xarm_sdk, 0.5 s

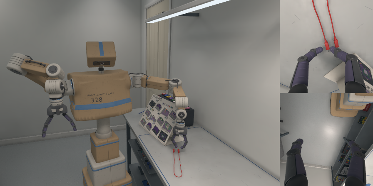R 338 -320 270, 0 0 -100, 0 100 0, 126, tips 0 -74 146, 0 74 147. L 429 382 42, 0 0 -100, -75 -66 0, 18, tips 0 18 146, 0 -17 147. Base. Camera 1306 -363 699, -86 44 -25, 46 89 0
right.set_servo_cartesian([338.1, -319.5, 269.8, 180.0, -0.1, 180.0])
right.set_gripper_position(850)
right.move_thumb(0.0, -74.4, 146.1)
right.move_index(0.0, 73.7, 146.7)
left.set_servo_cartesian([428.9, 381.8, 42.0, 179.9, 0.1, -48.8])
left.set_gripper_position(124)
left.move_thumb(0.0, 17.8, 145.8)
left.move_index(0.0, -17.3, 146.8)
base.move(0.0, 0.0, 0.0)

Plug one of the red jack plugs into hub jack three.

right.move_index(0.0, 73.6, 146.8)
left.set_servo_cartesian([427.6, 381.6, 14.8, 179.9, 0.2, -48.0])
left.move_index(0.0, -17.3, 147.0)
